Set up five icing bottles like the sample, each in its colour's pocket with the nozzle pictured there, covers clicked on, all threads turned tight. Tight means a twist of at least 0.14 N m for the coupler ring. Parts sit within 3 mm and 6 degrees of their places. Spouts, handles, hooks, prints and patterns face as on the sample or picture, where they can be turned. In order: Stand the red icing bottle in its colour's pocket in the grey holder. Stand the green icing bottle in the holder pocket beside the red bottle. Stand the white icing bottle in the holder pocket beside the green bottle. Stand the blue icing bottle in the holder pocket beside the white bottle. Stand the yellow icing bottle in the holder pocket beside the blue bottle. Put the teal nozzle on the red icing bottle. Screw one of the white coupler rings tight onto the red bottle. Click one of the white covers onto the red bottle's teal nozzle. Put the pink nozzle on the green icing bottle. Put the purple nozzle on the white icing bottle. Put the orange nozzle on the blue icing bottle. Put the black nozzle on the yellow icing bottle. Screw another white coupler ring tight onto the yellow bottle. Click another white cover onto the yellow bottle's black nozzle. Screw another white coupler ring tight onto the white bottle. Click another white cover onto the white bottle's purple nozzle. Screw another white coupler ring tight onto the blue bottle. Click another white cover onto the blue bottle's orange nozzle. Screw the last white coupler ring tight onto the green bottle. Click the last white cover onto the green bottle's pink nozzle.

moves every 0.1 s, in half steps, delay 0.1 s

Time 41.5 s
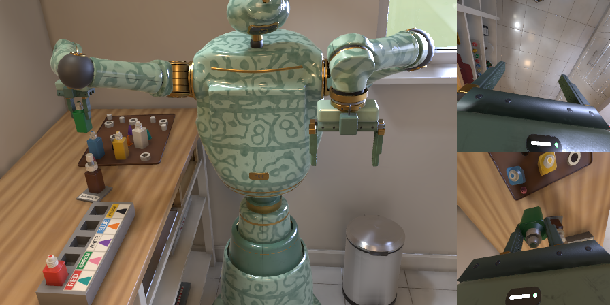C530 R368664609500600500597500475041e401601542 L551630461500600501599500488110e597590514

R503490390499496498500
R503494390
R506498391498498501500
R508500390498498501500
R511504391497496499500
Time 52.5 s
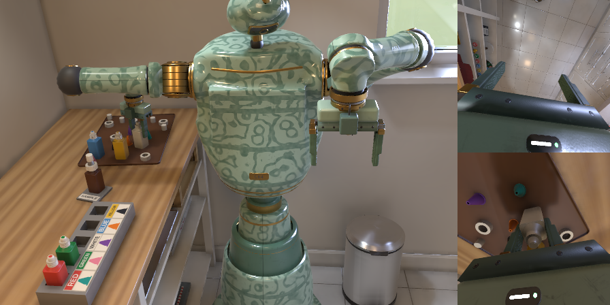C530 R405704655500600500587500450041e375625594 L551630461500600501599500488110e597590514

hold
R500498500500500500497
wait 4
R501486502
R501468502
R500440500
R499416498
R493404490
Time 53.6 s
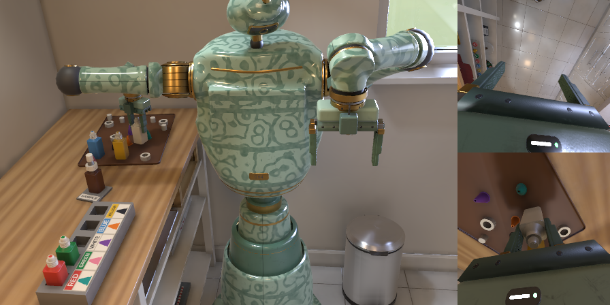C530 R405697655500600500587500450041e375624592 L551630461500600501599500488110e597590514

R480404479500498500500
R461418460499496498500
R444436441499494498500
R435452432500494500500
R433460427498494501500
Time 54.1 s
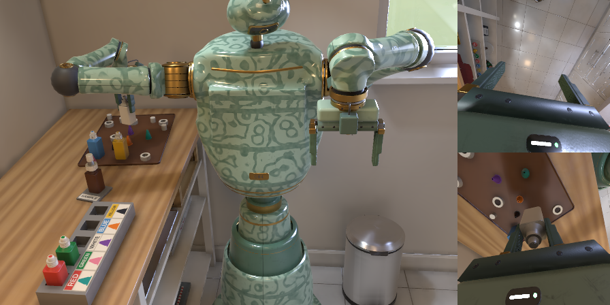C530 R397674647500600500588500453041e378618576 L551630461500600501599500488110e597590514

R430464426498494501500
R429466424498492501500
R432468421498492501500
R434470417498494501500
R443474412498494501500
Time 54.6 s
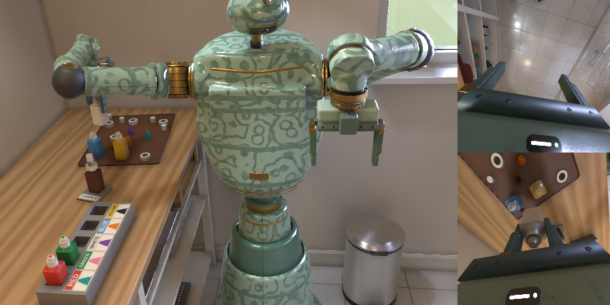C530 R376664624500600500591500459041e390609551 L551630461500600501599500488110e597590514

R449476407498492501500
R461482403500492500500
R471490398500492500500
R484498396498492501500
R495504395498492501500
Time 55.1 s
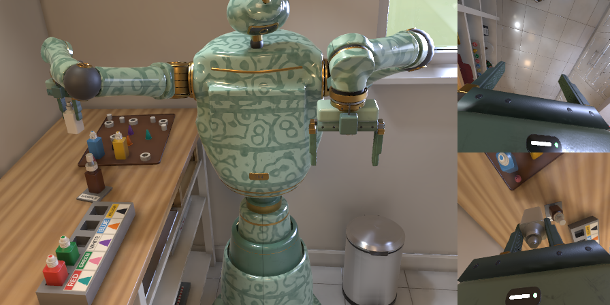C530 R365660601500600501593500464041e402606538 L551630461500600501599500488110e597590514

R505510393498492501500
R515514395498492501500
R525520397499492498500
R531522400499494498500
R531524400498494501500
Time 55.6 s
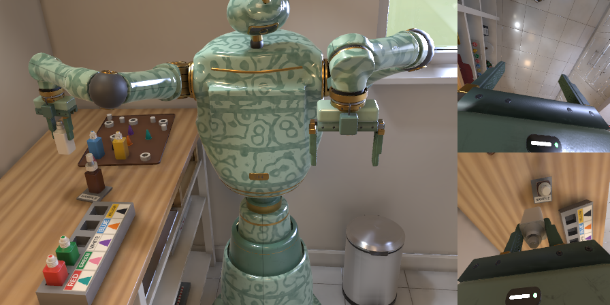C530 R367663572500600500596500471041e422608525 L551630461500600501599500488110e597590514

R532522402498494501500
R532522402499492498500
R531524400499492498500
R531524400498494501500
R532522402498494501500
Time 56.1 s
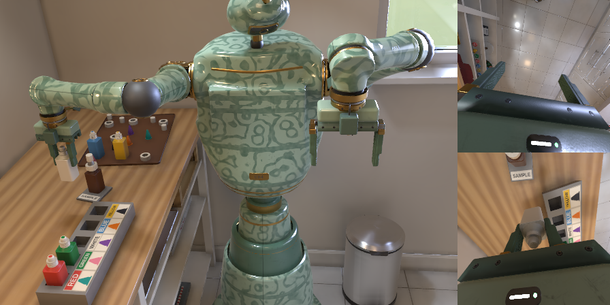C530 R375670544500600501597500477041e443611518 L551630461500600501599500488110e597590514

R532522402497494499500
R532524402499494498500
R531524405500494500500
R529526413498494501500
R523538432497494499500
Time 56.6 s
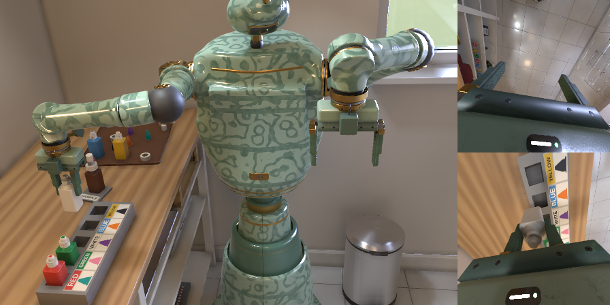C530 R383677517500600501599500483041e456615516 L551630461500600501599500488110e597590514

R515552451
R507546474
R501532493
R498514501
R499504503
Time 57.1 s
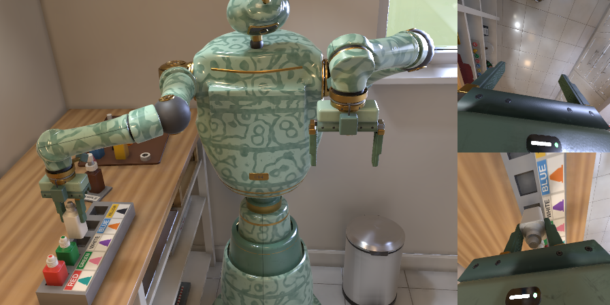C530 R387688505500600500599500485041e458622515 L551630461500600501599500488110e597590514

R501500502
hold
hold
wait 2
R498506501500502500500
R497516499500504500500
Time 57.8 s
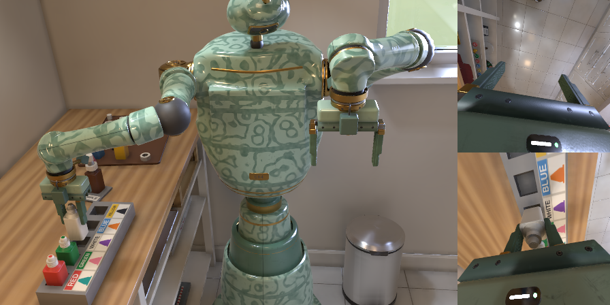C530 R387689505500600500599500485041e458623515 L551630461500600501599500488110e597590514

R500522500
R501524502
R501526502
R500526500
R498526501
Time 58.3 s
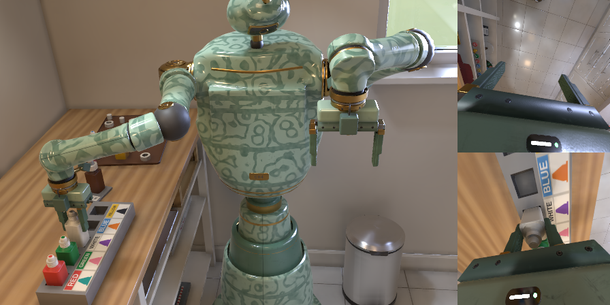C530 R386696505500600500599500484041e457627515 L551630461500600501599500488110e597590514

R499522503
R501516502
R501510502500500500512
R501504502
hold
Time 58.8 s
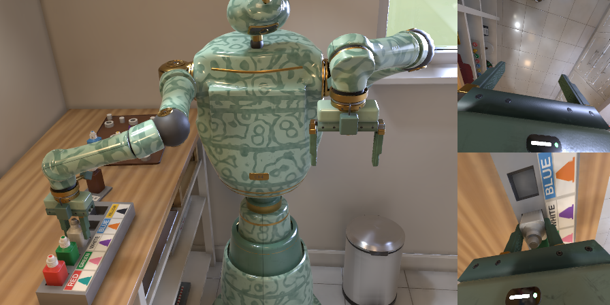C530 R386701505500600500599500484046e457630515 L551630461500600501599500488110e597590514

hold
hold
hold
R500486500
R500468500
R501442502
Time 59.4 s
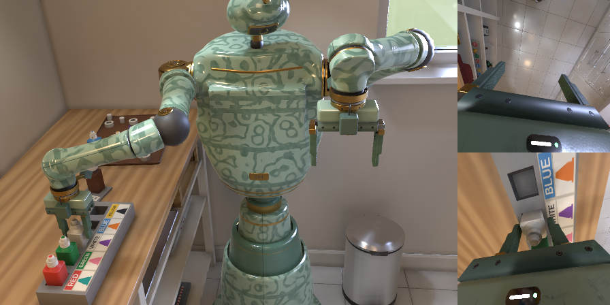C530 R386699505500600500599500484053e457629515 L551630461500600501599500488110e597590514

R498422505
R494416519
R491422539500502500500
R485444562
R479466581500502500500
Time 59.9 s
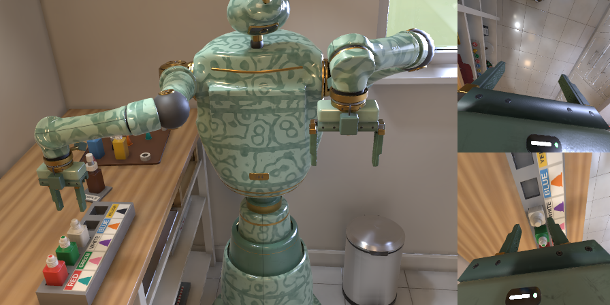C530 R385680511500600499599500483053e458618516 L551630461500600501599500488110e597590514

R475484594500504500500
R474494602503504501505e464496501
R473498604503504501500
R474498606
R474500606500504500500
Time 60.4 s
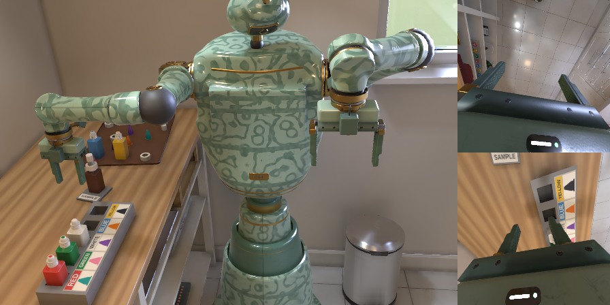C530 R379676537500600499598500480058e450615516 L551630461500600501599500488110e597590514

R474500606
R474498606503504501500
R474498606503504501500
R477500607500504500500
R481502607500504500500
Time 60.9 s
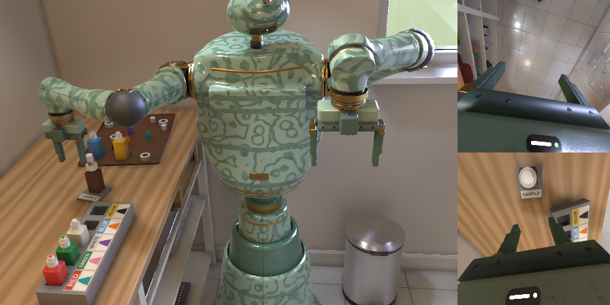C530 R372676569500600499597500476058e426617521 L551630461500600501599500488110e597590514

R481504607503504501500
R484504608503504501500
R488506606500504500500
R488508608500504500500
R488508608501504502500
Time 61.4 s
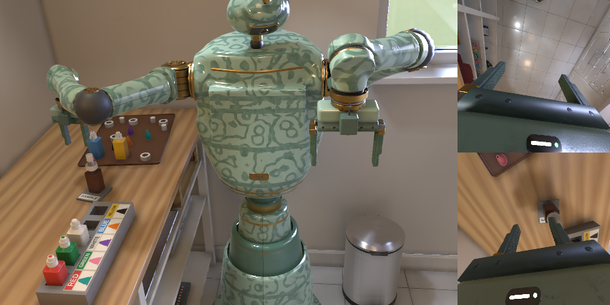C530 R369678595500600499596499473058e407620531 L551630461500600501599500488110e597590514

R490508607501504502500
R493510607503504501500
R495510607502504499500
R495510602
R494510596501504502500
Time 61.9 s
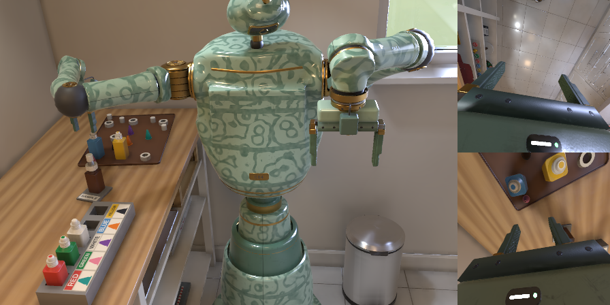C530 R367680624501600499595499470058e387623552 L551630461500600501599500488110e597590514

R495516577
R496522556
R496526531
R499526512
R501516502
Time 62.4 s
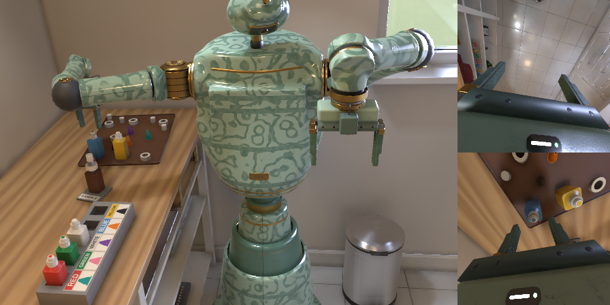C530 R366686640500600499595500468058e379626569 L551630461500600501599500488110e597590514

R500506500
hold
hold
hold
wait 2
R501510502500502500500
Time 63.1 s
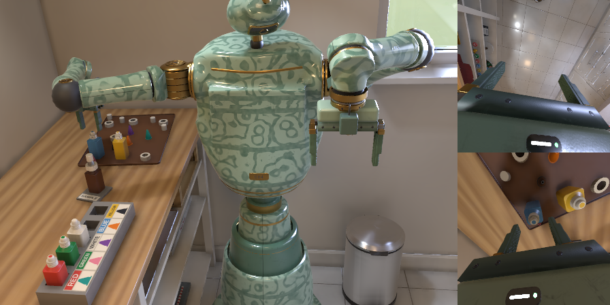C530 R366687640500600500595500468058e379627569 L551630461500600501599500488110e597590514

R501524502
R500540500
R500550500
R501552502
R501548502
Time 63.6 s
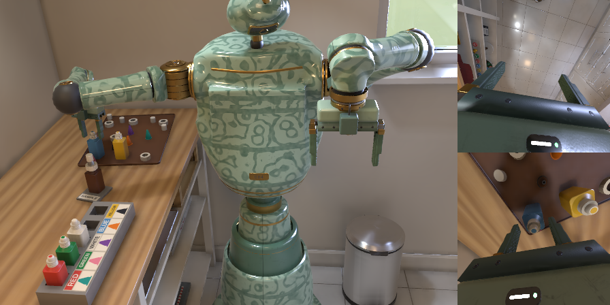C530 R366699641500600500595500468058e379630570 L551630461500600501599500488110e597590514

R500534500
R500520500
R500510500
R500504500
hold
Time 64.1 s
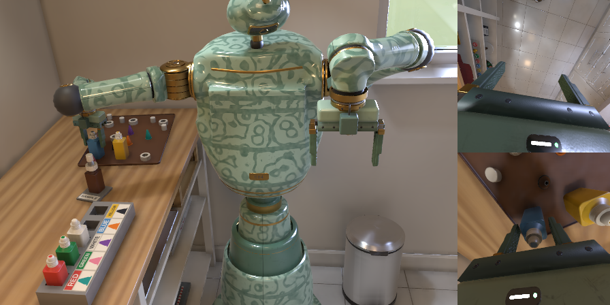C530 R366704641500600500595500468058e378631571 L551630461500600501599500488110e597590514

hold
R500500500500500500480
hold
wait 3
R503498501500500500497
hold
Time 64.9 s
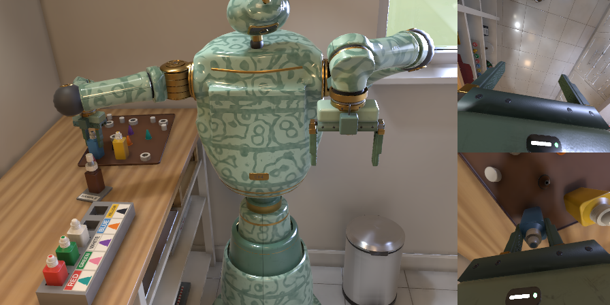C530 R366704640500600500595500468041e378631571 L551630461500600501599500488110e597590514

hold
hold
R500486500
R500468500
R500442500
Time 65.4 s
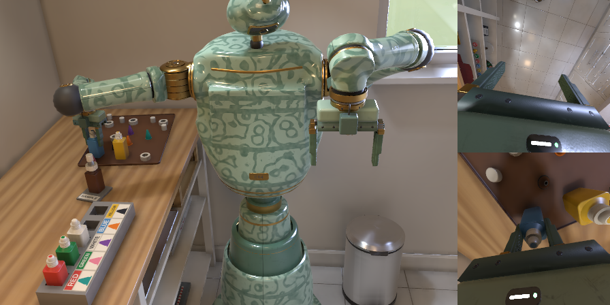C530 R366702640500600500595500468041e378631571 L551630461500600501599500488110e597590514

R499418498
R501406484
R504406464
R504422439500498500500
R504440417499496498500
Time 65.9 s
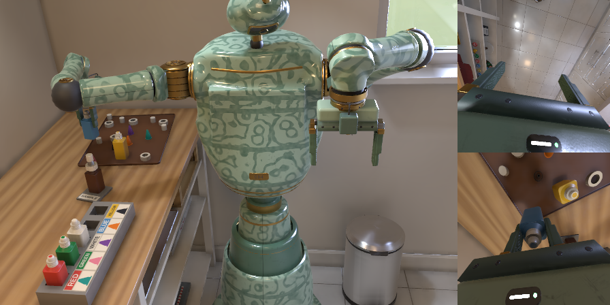C530 R366680635499600500595501468041e381625565 L551630461500600501599500488110e597590514

R504454403499494498500
R505462398
R505466398498496501500
R505466398498494501500
R507468397499494498500
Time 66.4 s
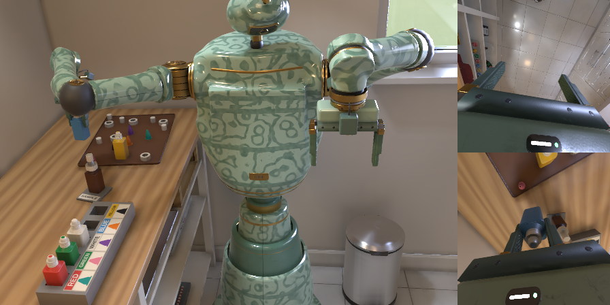C530 R367668606499600500596501472041e398617539 L551630461500600501599500488110e597590514

R511474395499496498500
R513482396499494498500
R515488395
R519496393498496501500
R524504395498494501500
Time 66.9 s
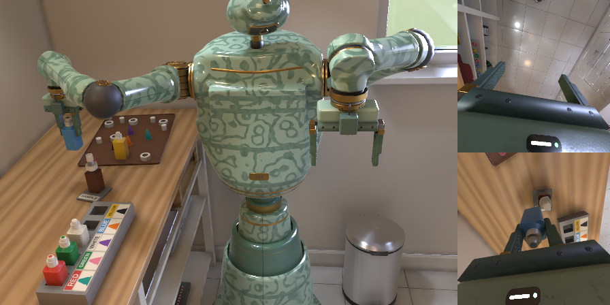C530 R370664577499600500597501476041e420614524 L551630461500600501599500488110e597590514

R530512397499494498500
R531520400499494498500
R534528401
R538534404500496500500
R539536405500494500500
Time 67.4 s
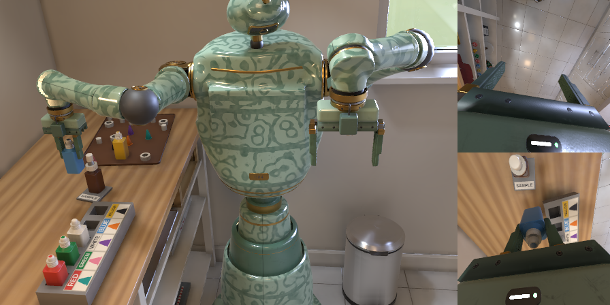C530 R378669552500600500598500480041e439615517 L551630461500600501599500488110e597590514

R538538408497494499500
R537538411497496499500
R537538415499496498500
R531546430
R523552450500498500500
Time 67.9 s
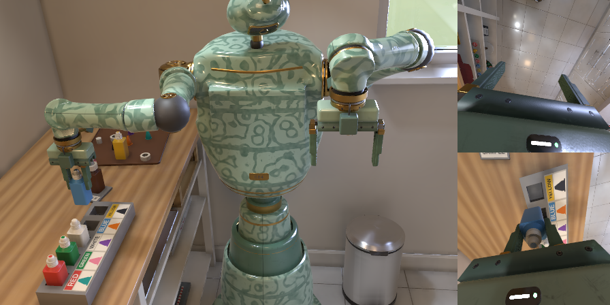C530 R387680528500600500599500485041e458620515 L551630461500600501599500488110e597590514

R510544472498498501500
R503530492
R500514500
R501506502
hold
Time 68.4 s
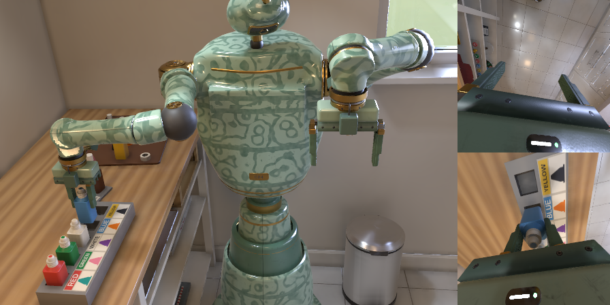C530 R389689522500600500599500486041e461626515 L551630461500600501599500488110e597590514

hold
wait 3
R500506500
R500516500
R500522500500502500500
R501524502
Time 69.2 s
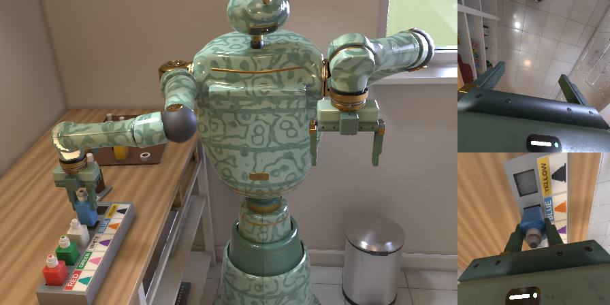C530 R389692522500600500599500486041e461628515 L551630461500600501599500488110e597590514

R501526502
R501528502
R500526500500500500497
R501522502
R501516502
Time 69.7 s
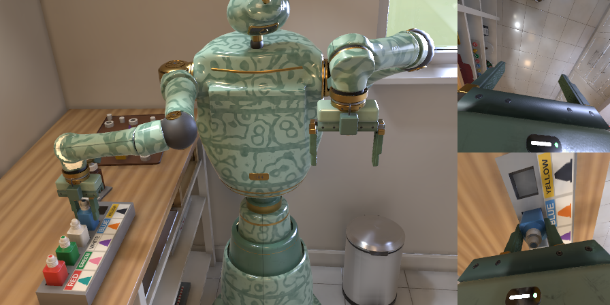C530 R389699522500600500599500485041e461632515 L551630461500600501599500488110e597590514

R500510500500500500512
R500504500
hold
hold
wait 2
R501486502
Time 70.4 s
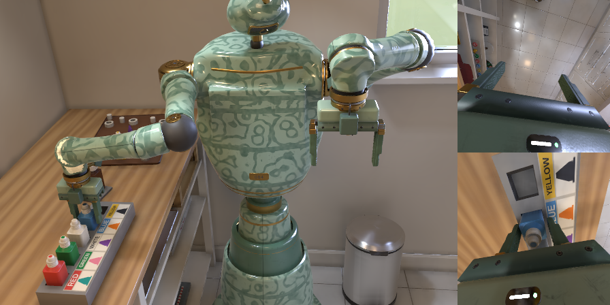C530 R389701522500600500599500485053e461634515 L551630461500600501599500488110e597590514

R501468502
R499442503
R498422505
R493418517
R485424535
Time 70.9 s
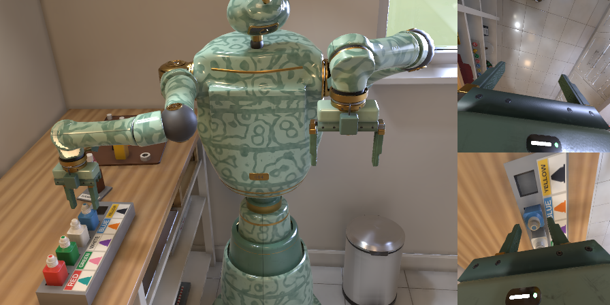C530 R389688523499600500599500485053e461627515 L551630461500600501599500488110e597590514

R475446556
R467468576500498500500
R461486590
R458496596500500500505
R459498598
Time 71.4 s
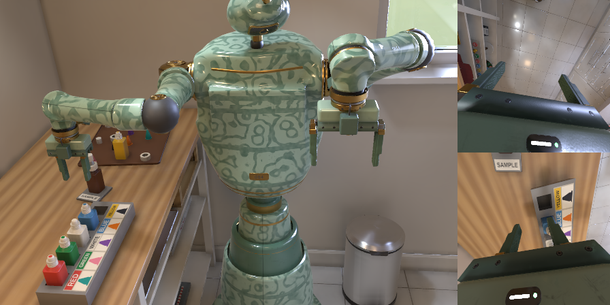C530 R380677544500600499599500486057e447621516 L551630461500600501599500488110e597590514

R458498601
R457500599
R458500601
R461500602501498502500
R468500603
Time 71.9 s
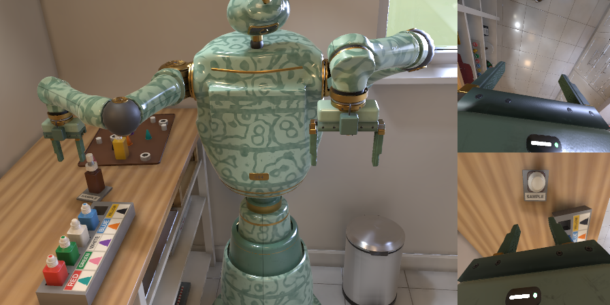C530 R370677569500600499599500486058e427623520 L551630461500600501599500488110e597590514

R478500604
R488502606
R502504607
R517506606
R531508603
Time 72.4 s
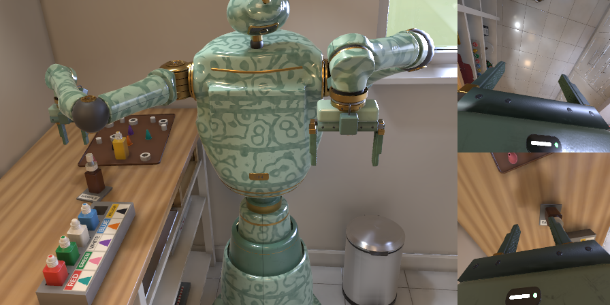C530 R367678598500600499599500487058e404626533 L551630461500600501599500488110e597590514

R544510597502498499500
R552510595
R556510590
R558510585
R555510580
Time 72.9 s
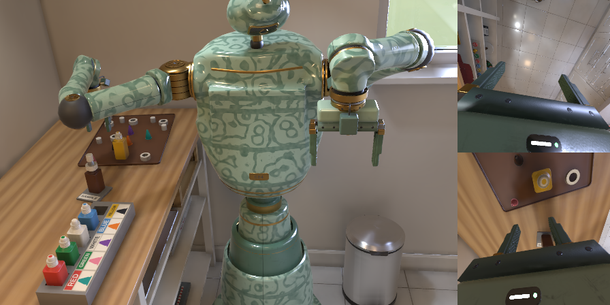C530 R381680623500600499599500488058e388631550 L551630461500600501599500488110e597590514

R545516565
R532522549
R518526527
R507524510
R501516502
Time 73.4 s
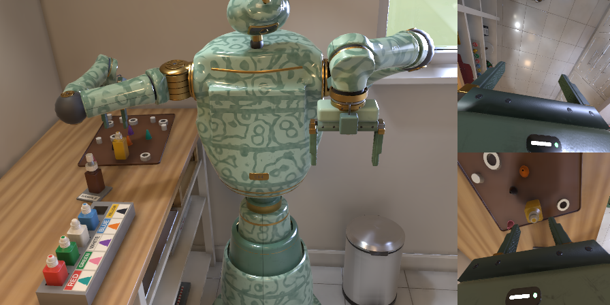C530 R390686636500600499599500488058e381634564 L551630461500600501599500488110e597590514

R500506500
hold
hold
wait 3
R501512502
R501526502
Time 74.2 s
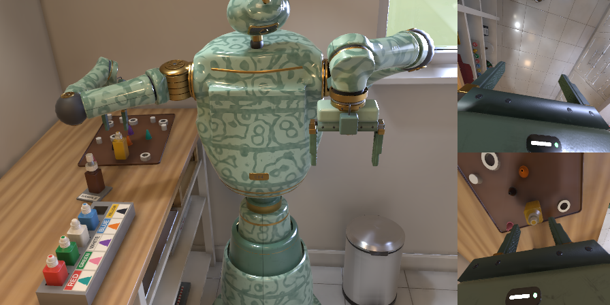C530 R390688636500600500599500488058e381635564 L551630461500600501599500488110e597590514

R500540500
R500550500
R500552500
R500546500
R500534500
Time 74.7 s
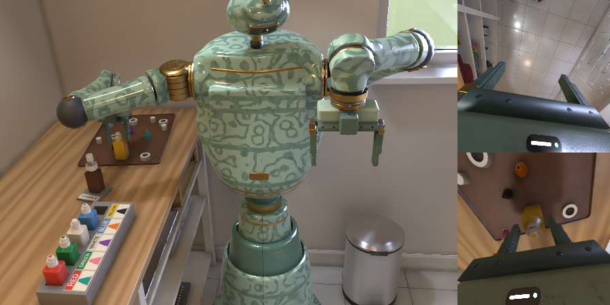C530 R390700636500600499599500488058e381638565 L551630461500600501599500488110e597590514

R500522500
R500512500
hold
hold
R501498502500500500480
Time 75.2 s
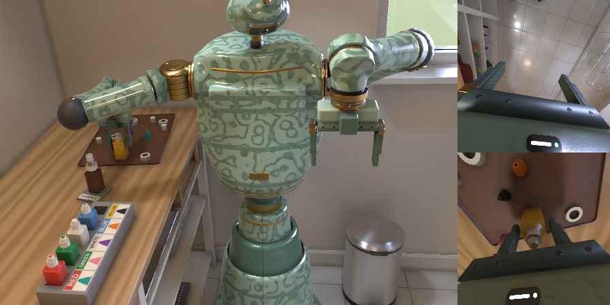C530 R390704636500600500599500488058e381639565 L551630461500600501599500488110e597590514

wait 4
R500500500500500500497
R500500500500500500497
R500500500500500500497
R500500500500500500497
R500500500500500500497
R500500500500500500497
R500500500500500500497
R500500500500500500497
R500500500500500500497
R501500502500500500497
R501500502500500500497
R500492500
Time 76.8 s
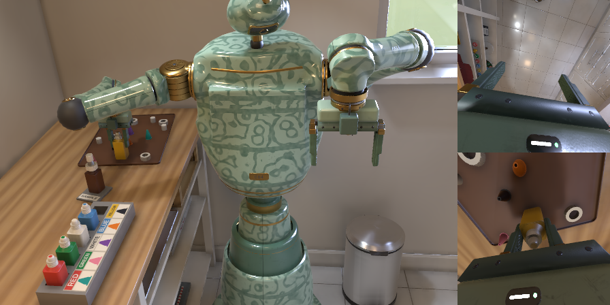C530 R390704636500600500599500488041e381639565 L551630461500600501599500488110e597590514

R500480500
R497460495500498500497
R490436485500500500497
R481424467500500500497
R470426448498500501497
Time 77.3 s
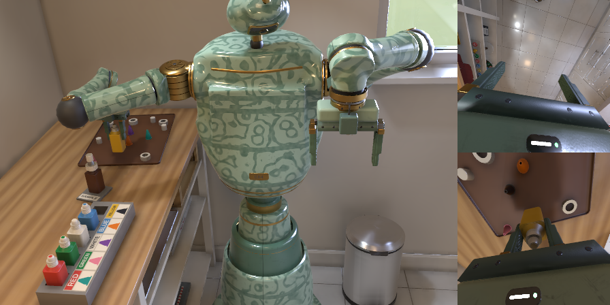C530 R388694634500600500599500488041e382637562 L551630461500600501599500488110e597590514

R462430436498500501497
R459434431500500500497
R458436427500502500497
R457436426498502501497
R458438425498500501497
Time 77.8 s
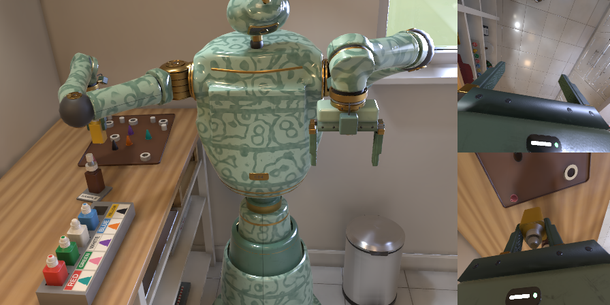C530 R376674614500600500599500487041e393626543 L551630461500600501599500488110e597590514

R464442422498500501497
R473450413
R483458407e564476449
R497470403500500500497
R509484401
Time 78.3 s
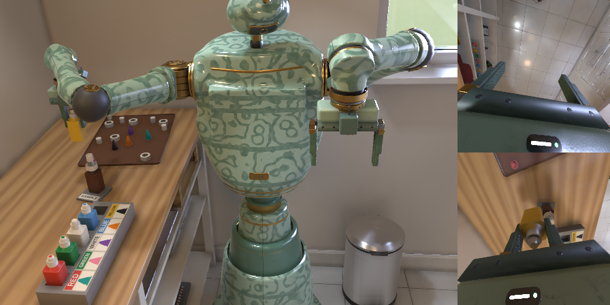C530 R370662592499600500599501487041e405618532 L551630461500600501599500488110e597590514

R521496401499500498497
R532508402497500499497
R541518406497500499497
R549526411
R550530415500502500500
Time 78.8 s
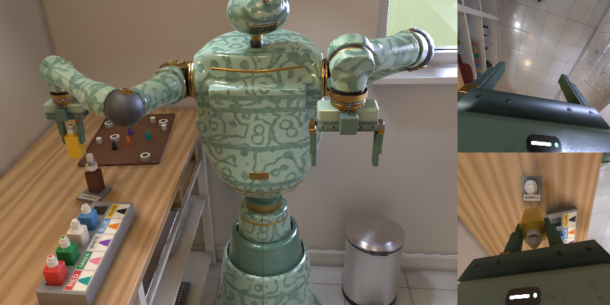C530 R377664565500600500599500486041e429617520 L551630461500600501599500488110e597590514

R550532415
R550538420499500498497
R545550427499500498497
R536566443
R522576464
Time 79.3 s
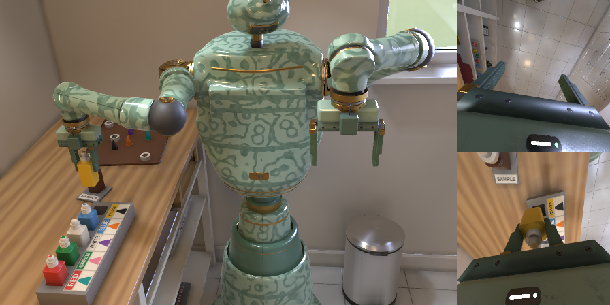C530 R390675543500600500599500486041e455623515 L551630461500600501599500488110e597590514

R511568483
R503546494
R500524500
R501510502
hold
